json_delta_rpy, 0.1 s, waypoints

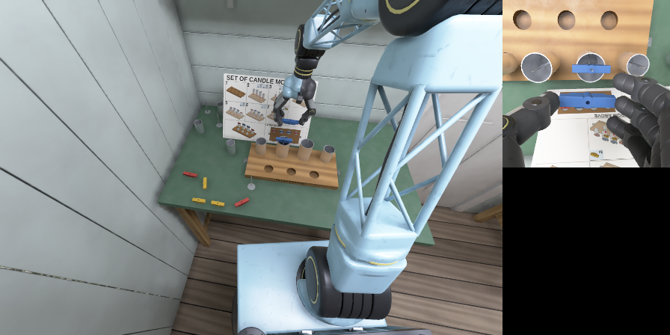R 639 10 193, -7 6 -100, 26 97 4, 66, tips 0 -44 176, 30 39 178, 0 45 178, -30 39 178. Base. Camera 12 200 745, 58 -3 -82, -5 -100 0

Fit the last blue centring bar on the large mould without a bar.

{"arm": {"position": {"x": -38.7, "y": -78.3, "z": -25.0}, "rotation": {"roll": -0.6, "pitch": 0.7, "yaw": 2.6}, "grip": 0.34, "thumb": {"thumb_x": 0.0, "thumb_y": 5.0, "thumb_z": -1.0}, "index": {"index_x": 0.0, "index_y": -0.5, "index_z": 0.0}, "middle": {"middle_x": 0.0, "middle_y": -7.4, "middle_z": -1.0}, "ring": {"ring_x": 0.0, "ring_y": -1.1, "ring_z": 0.0}}, "base": {"forward": 0.1, "left": 0.0, "turn_left": 0.0}}
